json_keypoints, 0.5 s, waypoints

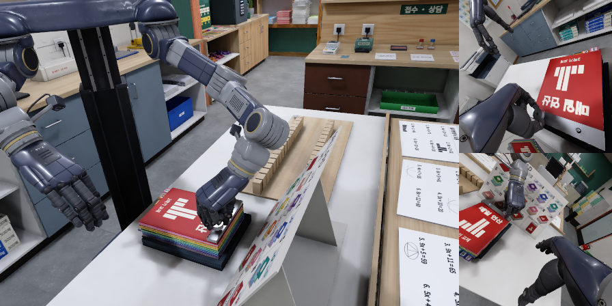R 605 -79 201, 1 0 -100, 73 69 0, 96, tips 15 -12 123, 21 106 124, 4 106 125, -13 107 122, -28 104 102. L 630 178 90, 0 0 -100, 2 100 0, 10, tips 16 -29 124, 16 -63 126, 6 -45 63, -10 -43 56, -22 -42 51. Base. Camera 1156 34 562, -83 29 -48, 36 93 -6
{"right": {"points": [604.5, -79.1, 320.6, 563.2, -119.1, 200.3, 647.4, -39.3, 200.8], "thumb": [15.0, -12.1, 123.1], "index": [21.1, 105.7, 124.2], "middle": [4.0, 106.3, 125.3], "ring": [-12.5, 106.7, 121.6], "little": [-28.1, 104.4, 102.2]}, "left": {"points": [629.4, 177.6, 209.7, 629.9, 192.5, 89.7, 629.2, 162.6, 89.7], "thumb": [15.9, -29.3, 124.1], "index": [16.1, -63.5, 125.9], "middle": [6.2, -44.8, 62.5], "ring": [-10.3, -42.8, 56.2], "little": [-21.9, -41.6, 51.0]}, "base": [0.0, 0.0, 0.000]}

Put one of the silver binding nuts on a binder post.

{"right": {"points": [603.7, -78.2, 321.1, 562.5, -118.4, 200.9, 646.7, -38.6, 201.3], "thumb": [14.9, -12.0, 123.1]}, "left": {"points": [629.0, 179.0, 210.0, 628.9, 188.9, 90.0, 629.1, 168.9, 90.0], "thumb": [15.5, -30.4, 124.0], "index": [16.1, -62.7, 126.0], "middle": [6.1, -44.6, 63.1], "ring": [-10.4, -43.1, 56.1], "little": [-21.4, -41.6, 50.9]}, "base": [-0.1, 0.1, 0.000]}
